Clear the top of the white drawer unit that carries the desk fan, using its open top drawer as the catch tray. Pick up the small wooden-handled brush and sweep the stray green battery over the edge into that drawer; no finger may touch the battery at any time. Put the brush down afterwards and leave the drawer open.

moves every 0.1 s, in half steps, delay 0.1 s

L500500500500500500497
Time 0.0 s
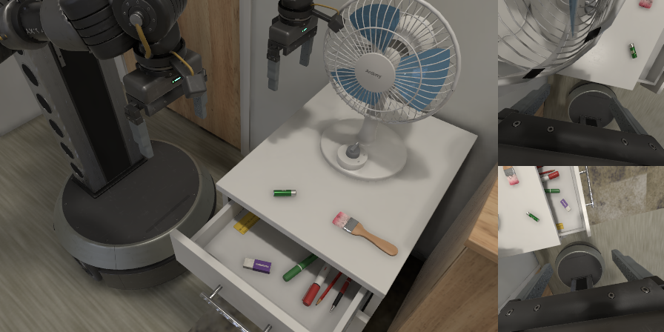C548 R471606364500600500437500422110e401571390 L524621428500600500437500422110e471573483

R496500504498500498500 L494500496
R490500508496500496500 L486498492498500498489
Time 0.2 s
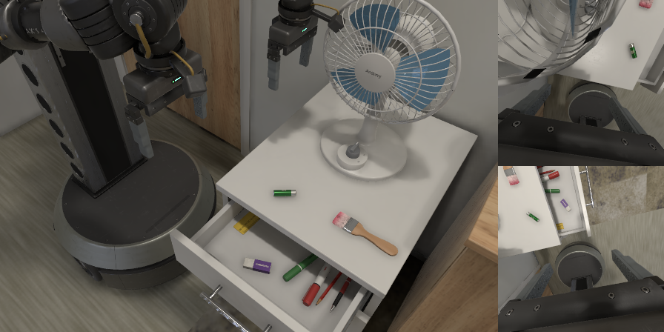C548 R471606364500600500437500422110e401571390 L524621428500600500437500422107e471573483

R476500520494500492500 L466496480494500492500
R460498532490500488500 L448494468490500488484
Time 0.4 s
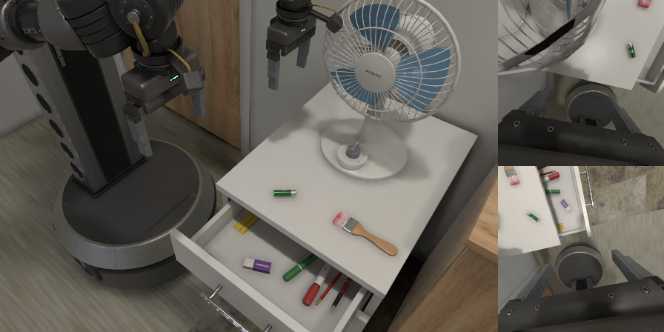C548 R470606365502600498437500422110e400572390 L523621427501600499437500422097e470573484

R442500546488500484500 L432488450486500482500
R426500556486500484500 L422482434482500478484
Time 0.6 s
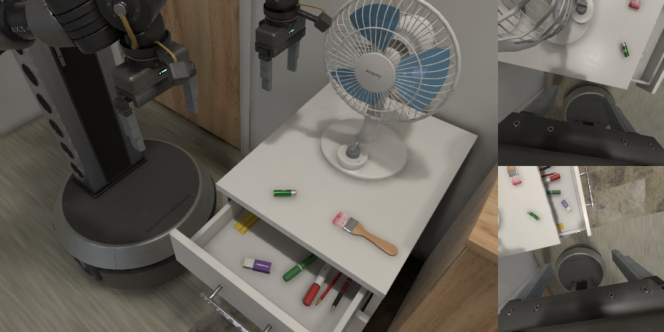C548 R466606368506600495437500422110e394573391 L517620423506600496437500422081e468574486

R424500560490500486500 L432476414480500478500
R432500556492500490500 L456470400480500478493
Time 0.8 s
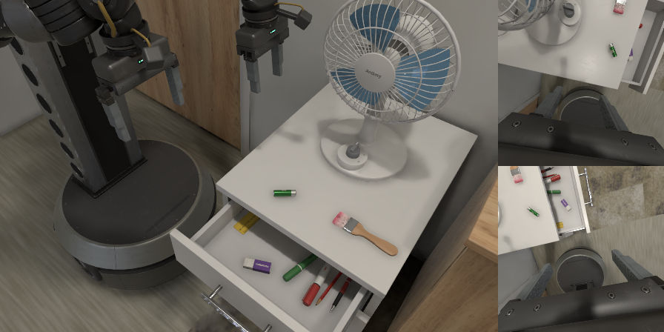C548 R459606374511599490437499422110e383575392 L510618416514599490438501422067e468574490

R450502542496500492500 L500462392484500482500
R468502526 L536460396488500486497
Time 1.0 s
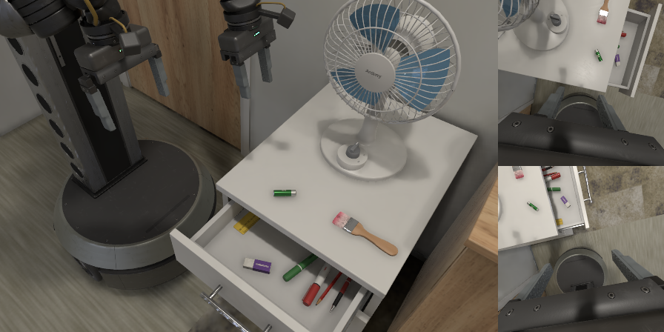C548 R452605379515598487437500422110e373575390 L506615406521596484438501422060e474573490

R482502514 L566458402490500490500
R494500506500500500500 L580458414494500494497
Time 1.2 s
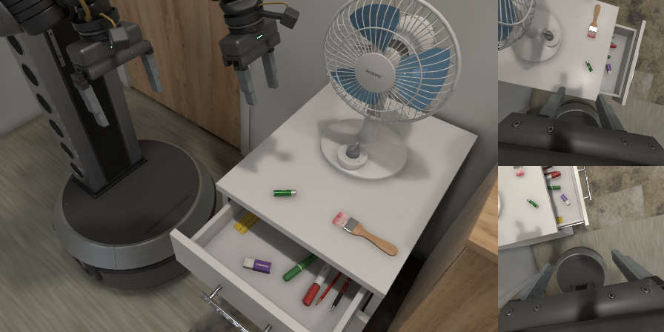C548 R450606381516598487437500422110e367574389 L510611396525595481438501422057e479572484

L590458420494500496500
L590460424496500496497
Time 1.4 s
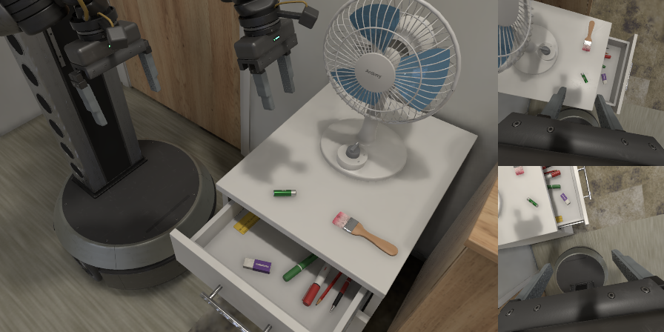C548 R449606382516598487437500422110e366574389 L519607388527594479438500422054e482569476

L592462426496500496500
L592460426496500496500
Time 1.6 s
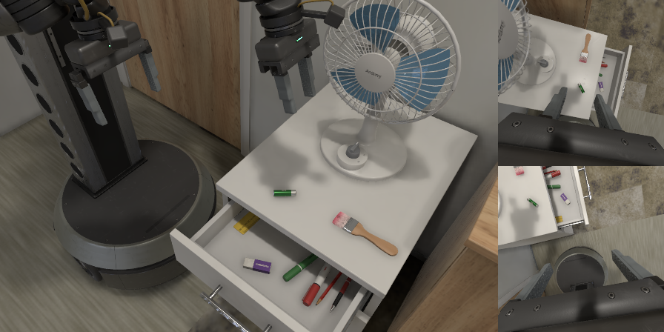C548 R449606382516598487437500422110e366574389 L527604381528593478438500422051e485566467

L592460426496500496500
L592460426496500494495
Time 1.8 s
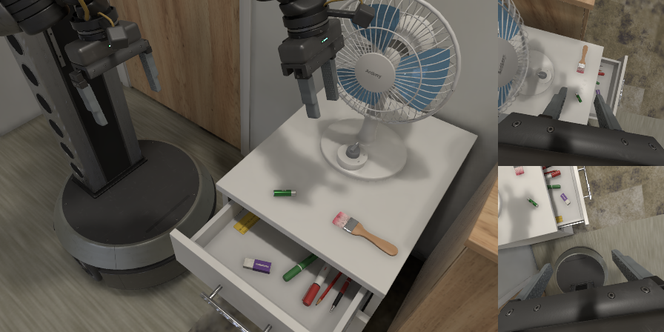C548 R449606382516598487437500422110e366574389 L536600374529593477438500422051e488562459

L592460426
L594460426496500496500
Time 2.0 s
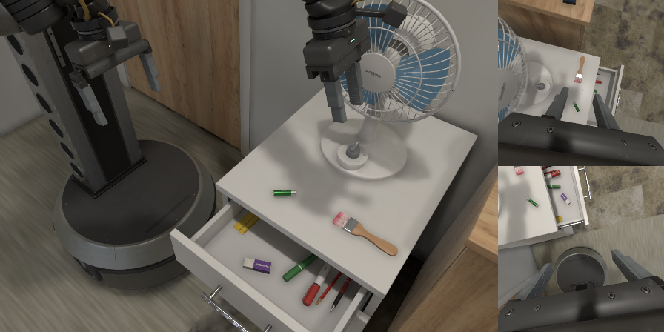C548 R449606382516598487437500422110e366574389 L545597367530592476438500422046e493556451

L586464432496500496500
L574468440496500496500
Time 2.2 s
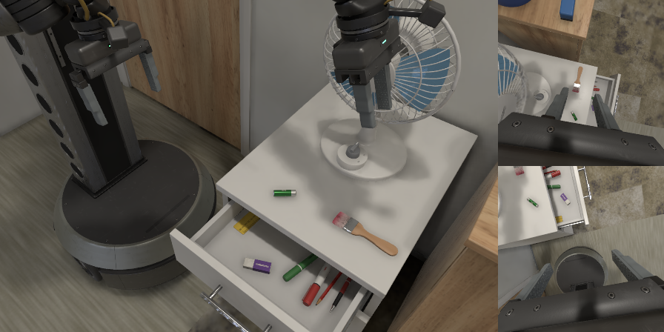C548 R449606382516598487437500422110e366574389 L554593360531592475438500422046e497549443

L558474456498500496500
L538482470498500496497
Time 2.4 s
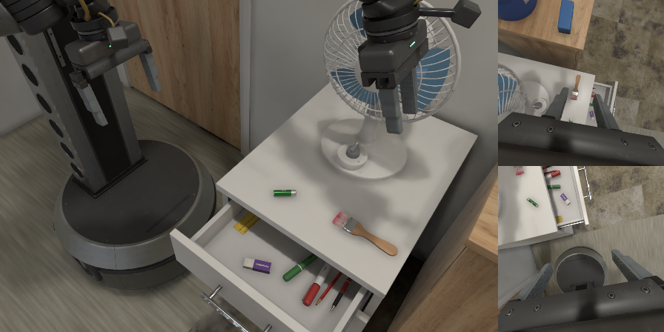C548 R449606382516598487437500422110e366574389 L560590354532591474438500422046e502540436

L522490486
hold
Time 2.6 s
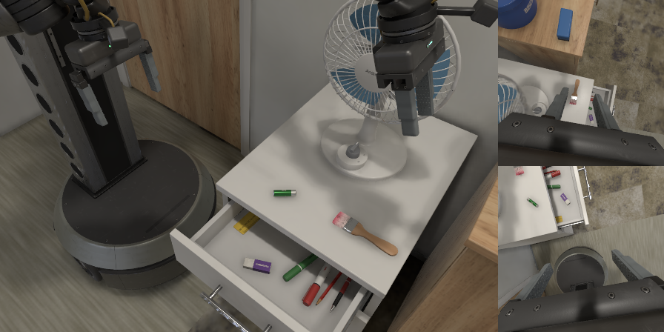C548 R449606382516598487437500422110e366574389 L564589352533591474438500422046e504534432

L502498500500500500500
hold
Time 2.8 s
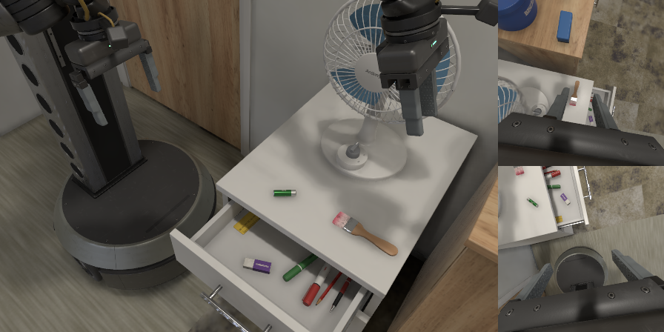C548 R449606382516598487437500422110e366574389 L564588351533591474438500422043e505532432

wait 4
R500504500 L500504500
R500512500e500514502 L500514500e502512500
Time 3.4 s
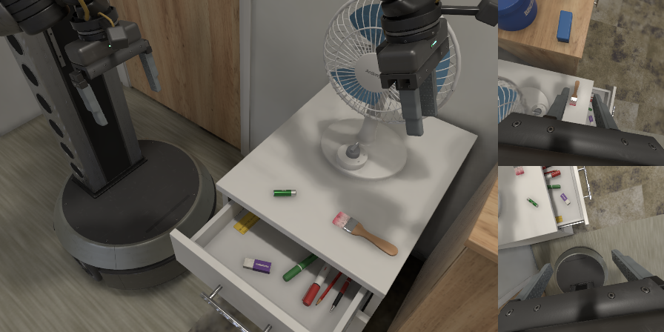C548 R449606382516598487437500422110e366574389 L564588351533591474438500422043e505532431

R500524500e500526502 L500524500e502524500
R500534500e500538504 L502534500e502538502
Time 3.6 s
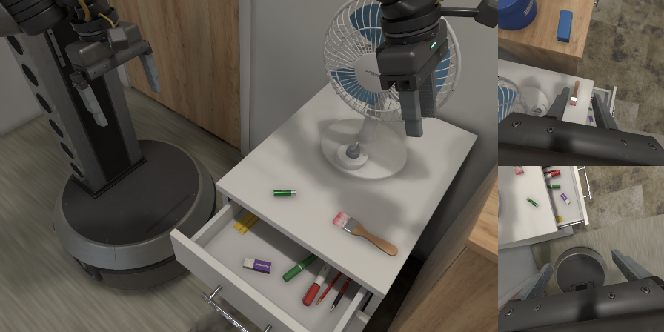C548 R449607382516598487437500422110e366575389 L564589351533591474438500422043e505532431

R500540500e500542502 L502540500e500542500
R500550500e498546498 L500550500e500546500
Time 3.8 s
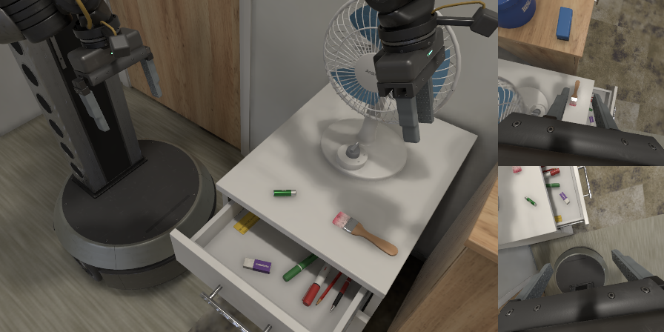C548 R449610382516598487437500422110e366578389 L564593351533591474438500422043e505536431

R500556500e496546496 L500556500e500546498
R500556500e496546496 L500554500e500544498
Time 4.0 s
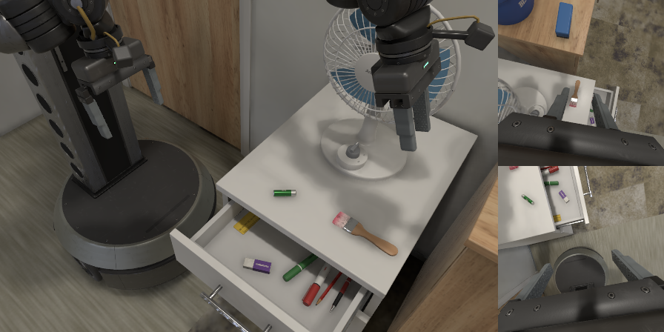C548 R449614382516598487437500422110e366583389 L564597352533591474438500422043e505540431

R500550500e498546498 L500550500e500544498
R500546500e500546500 L500544500e500546500
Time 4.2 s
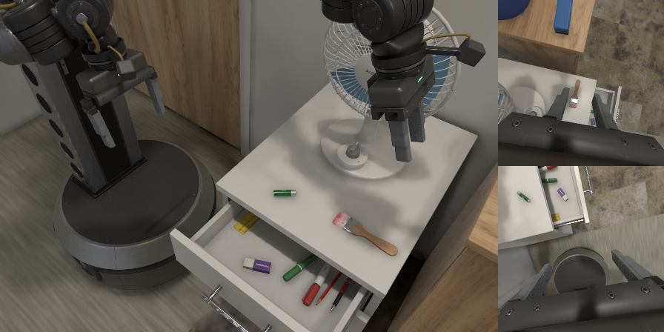C548 R449620382516598487437500422110e366587388 L564603351533591474438500422043e505544431

R500546500e500546500 L500546500e500546500
R500544500e500548502 L500544500e500548500
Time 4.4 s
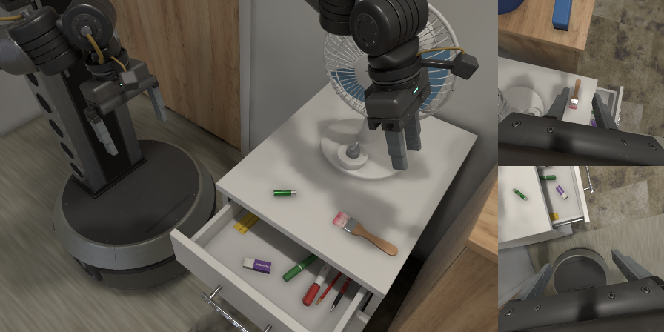C548 R449625382516598487437500422110e366591388 L564607351533591474438500422043e505549431

R500546500e500548502 L500546500e500548500
R500548500e500548500 L500548500e500548500
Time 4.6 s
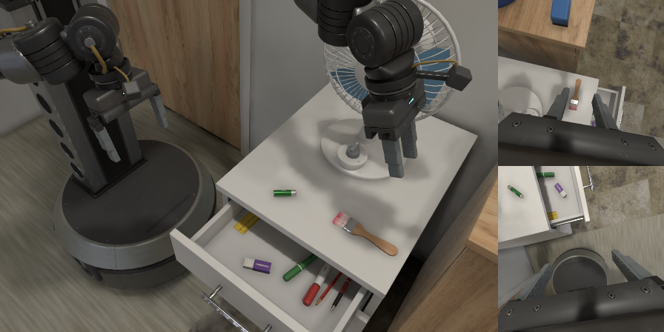C548 R449629382516598487437500422110e366596388 L564612351533591474438500422043e505553431

R500548500e500548500 L500548500e500548500
R500546500e500548500 L500546500e500548500
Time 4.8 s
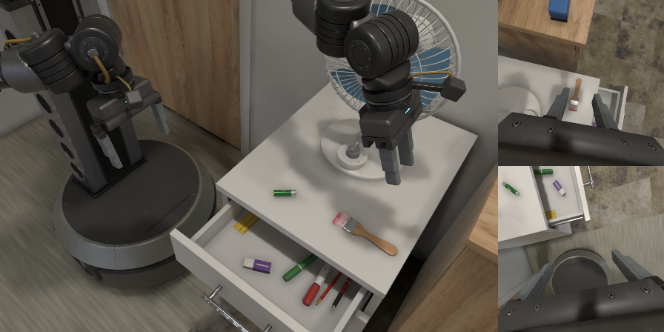C548 R449634382516598487437500422110e366601389 L564617351533591474438500422043e505558431

R500548500e498548500 L500548500e500548500
R498548502e498548500 L498548500e500548500
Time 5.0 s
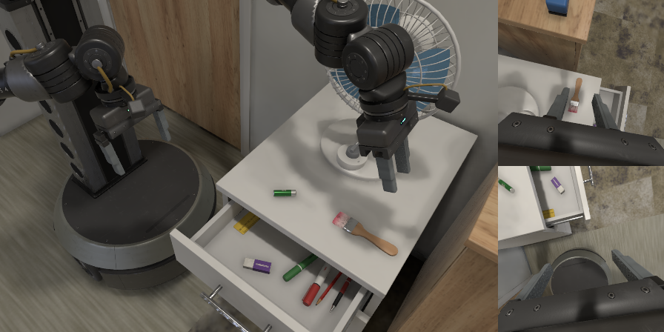C548 R449638382516598487437500422110e366605389 L564621351533591474438500422043e505562431

R498548502e498546500 L498548500e500548500
R500544500e500546500 L500544500e500546500
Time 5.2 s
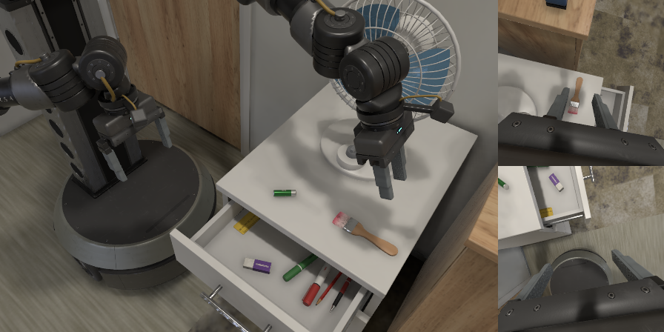C548 R449643382516598487437500422110e366610388 L564626351533591474438500422043e505567431

R500544500e502546500 L500544502e500546500
R500544500e500546500 L500544500e500546500
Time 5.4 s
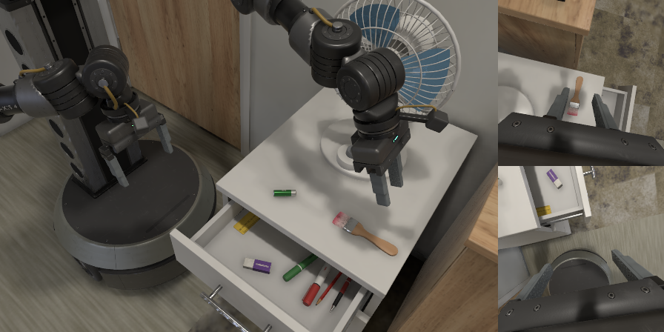C548 R449648382516598487437500422110e366614388 L564630351533591474438500422043e505572431

R500546500e500546500 L500546500e500546500
R500548500e500546500 L500548500e500546500
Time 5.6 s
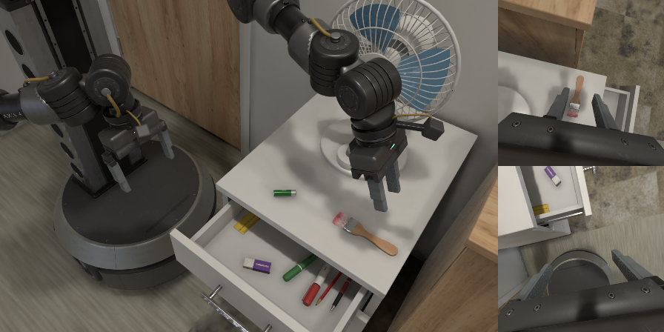C548 R449652382516598487437500422110e366619388 L564634351533591474438500422043e505576431

R500546500e500546500 L500546500e500546500
R500544500e500546502 L500544500e500546500
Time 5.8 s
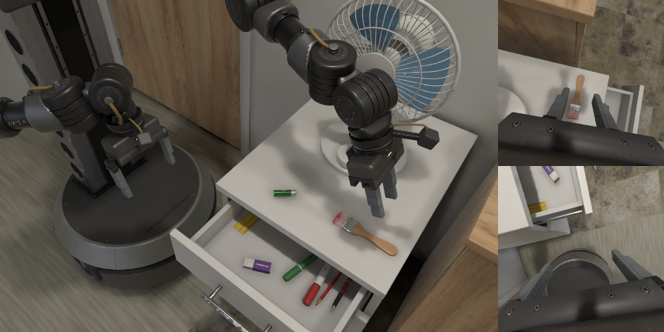C548 R449656382516598487437500422110e366623388 L564639351533591474438500422043e505580431

R500544500e500546502 L500544500e500546500
R500546500e500546500 L500546500e500546500
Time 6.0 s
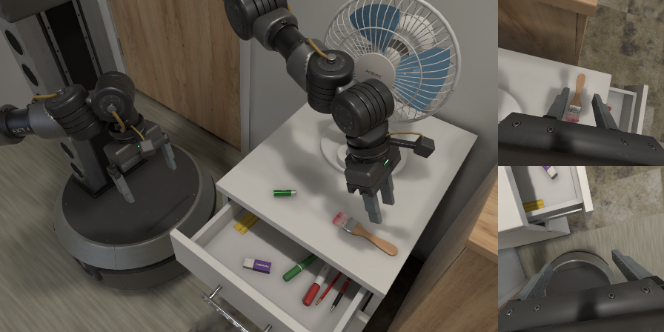C548 R449661382516598487437500422110e366627388 L564644351533591474438500422043e505585431

R500546500e500546500 L500546500e500546500
R500546500e500546500 L500544500e500546500
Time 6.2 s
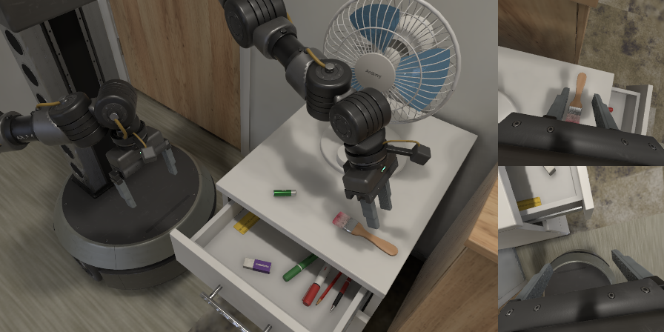C548 R449665382516598487437500422110e366632389 L564648351533591474438500422043e505589431

R500542500e502546502 L500540500e500546500
R500536502e502546504 L500536500e500548502
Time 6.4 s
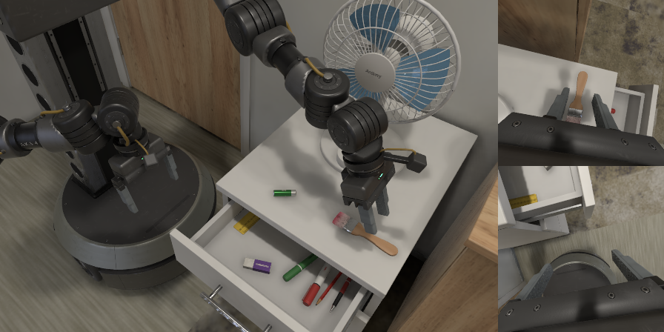C548 R449670382516598487437500422110e366636389 L564652351533591474438500422043e505594431

R500528500e504542504 L500528500e500542502
R500518500e502526502 L500518500e500528502
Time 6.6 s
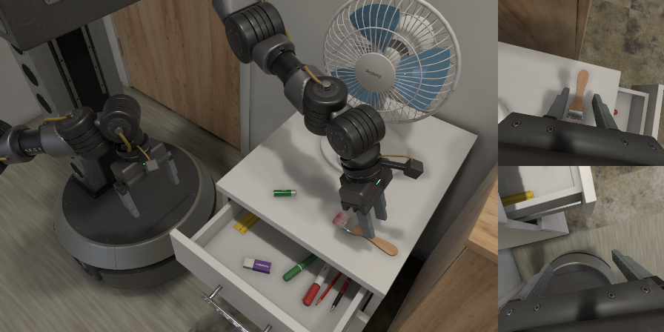C548 R449673382516598487437500422110e366641389 L564656351533591474438500422043e505598431

Re500510500 L500508500
hold
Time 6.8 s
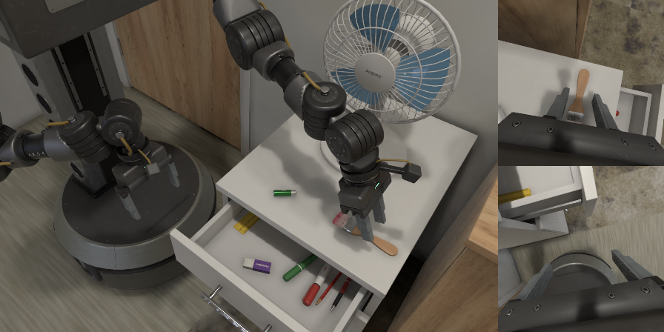C548 R449675382516598487437500422110e366644389 L564658351533591474438500422043e505602431

hold
hold
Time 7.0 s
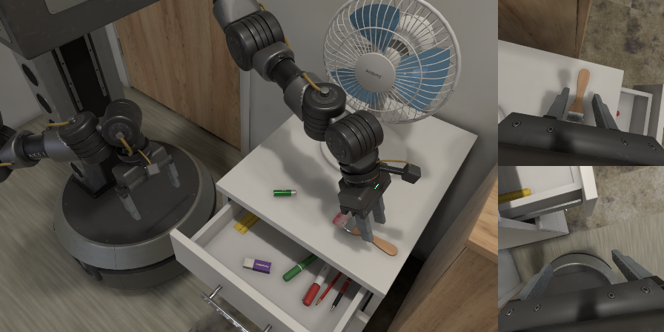C548 R449675382516598487437500422110e366644389 L564658351533591474438500422043e505602431

L500502500500500500491
L498504502
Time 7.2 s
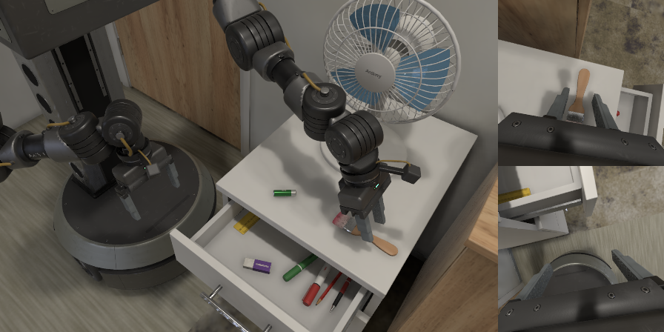C548 R449676382516598487437500422110e366644389 L564658351533591474438500422043e505602431

L496508502
L496512502
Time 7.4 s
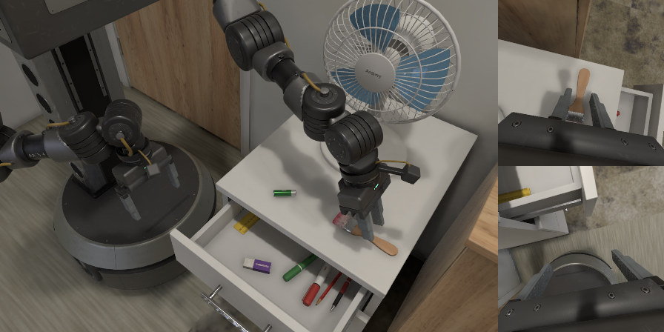C548 R449676382516598487437500422110e366644389 L564659351533591474438500422034e505602431

L496514502
L496514502
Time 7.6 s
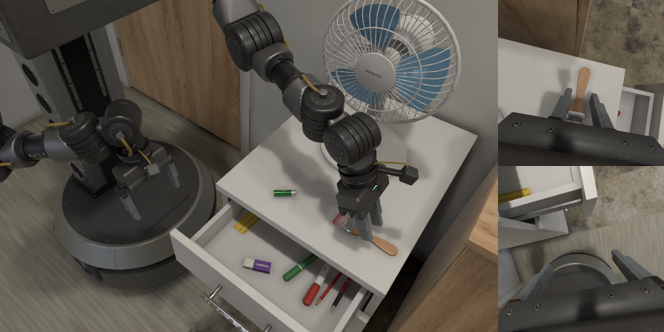C548 R449676382516598487437500422110e366644389 L564660352533591474438500422034e505602432

L498512502
L500512500
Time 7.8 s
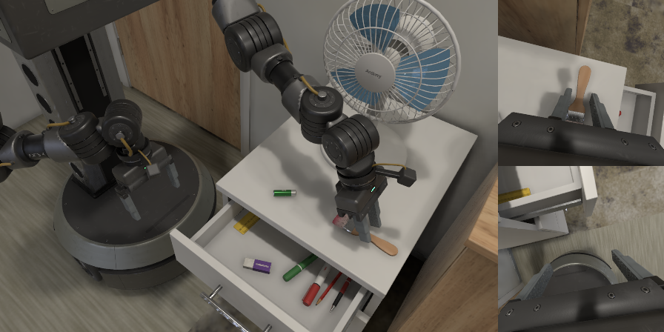C548 R449676382516598487437500422110e366644389 L563661352533591474438500422034e504603432

L500512500
L500512500
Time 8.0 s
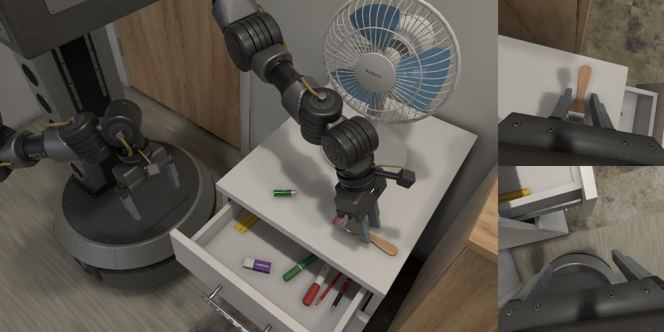C548 R449676382516598487437500422110e366644389 L564662352533591474438500422034e504603432

L500512500
L500512500
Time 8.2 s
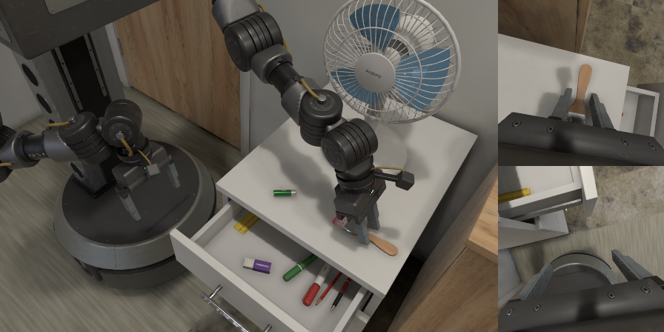C548 R449676382516598487437500422110e366644389 L564663352533591474438500422034e504602431

L498512500
L500510500
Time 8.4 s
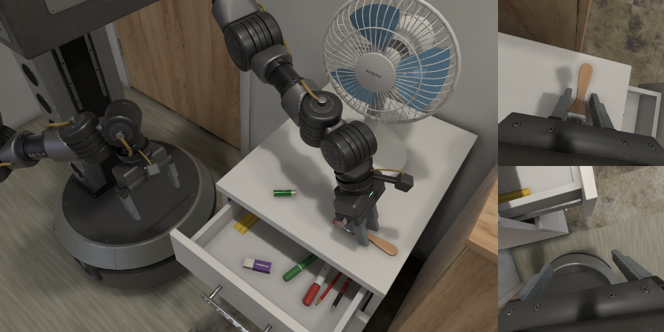C548 R449676382516598487437500422110e366644389 L563665352533591474438500422034e504602431

L500500500
hold
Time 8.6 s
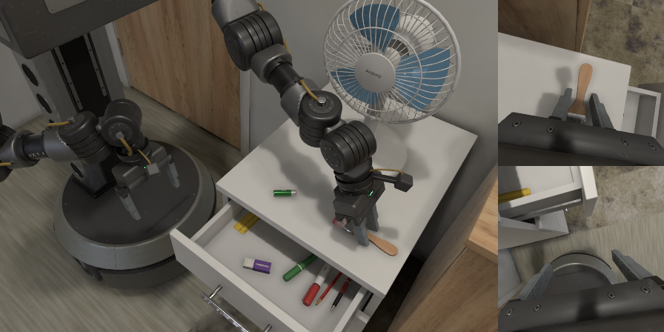C548 R449676382516598487437500422110e366644389 L563665352533590473438500422034e504602431

hold
hold
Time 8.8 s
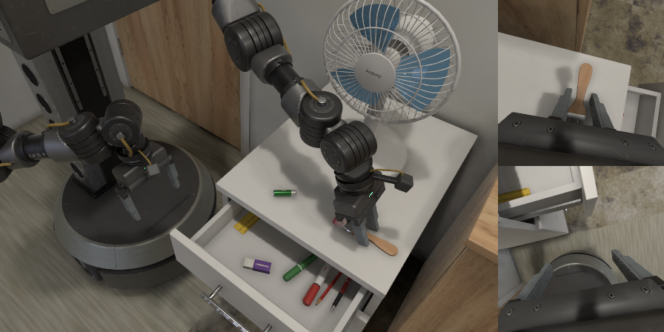C548 R449676382516598487437500422110e366644389 L563665352533591474438500422034e504602431

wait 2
L500500500500500500466
hold
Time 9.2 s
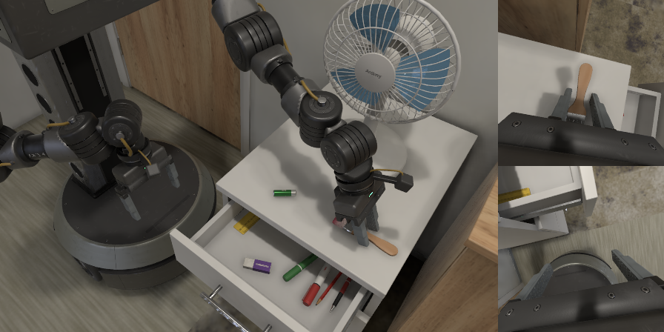C548 R449676382516598487437500422110e366644389 L563665352533591474438500422034e504602431

hold
hold
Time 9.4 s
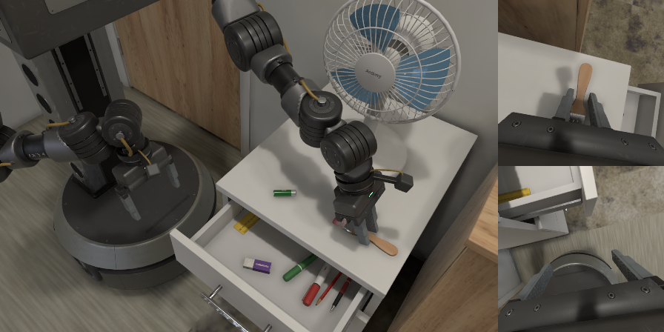C548 R449676382516598487437500422110e366644389 L563665352533591474438500422020e504602431

hold
hold
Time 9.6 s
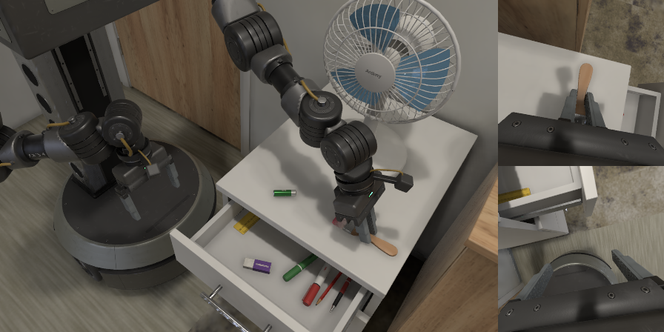C548 R449676382516598487437500422110e366644389 L563665352533591474438500422016e504602431

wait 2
L500496502500500498500
L502492502500496494500
L502484504502492488500
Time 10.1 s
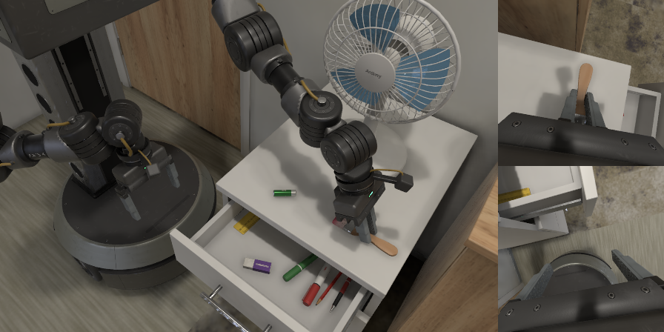C548 R449676382516598487437500422110e366644389 L563664352533591474438500422016e504602431

L502476506502488482500
L502466510504484476500
